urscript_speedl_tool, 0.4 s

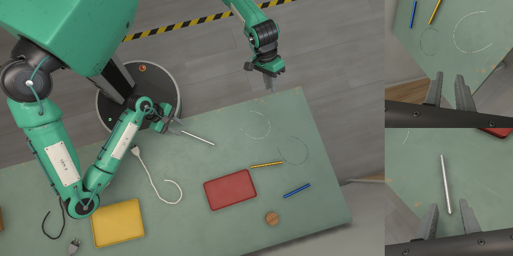R -56 957 176, 62 73 -28, -41 -1 -91, 34. L 291 851 314, 32 75 -58, -46 66 60, 20. Camera 1824, 0 98 18, 100 0 0

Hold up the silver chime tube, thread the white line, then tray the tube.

speedl(in_tool([0.000, 0.000, 0.000, 0.00, 0.00, 0.00]), a=5) # right
rq_move(177) # right
speedl(in_tool([0.015, 0.008, 0.075, -0.33, 0.02, 0.63]), a=5) # left
rq_move(209) # left
